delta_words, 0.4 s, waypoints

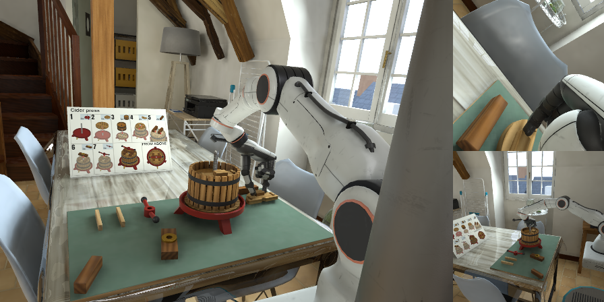R 157 407 1050, 18 95 -24, 85 -3 53, 17, tips 21 38 177, 22 91 178, 9 62 93, -14 58 82, -30 58 75. Base. Camera 463, 2 25 97, 100 -9 0

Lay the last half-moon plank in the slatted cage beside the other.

R up 80 tipaway 1 close 14t501515496i501485496m500502496r500502497l500501499 B500500500
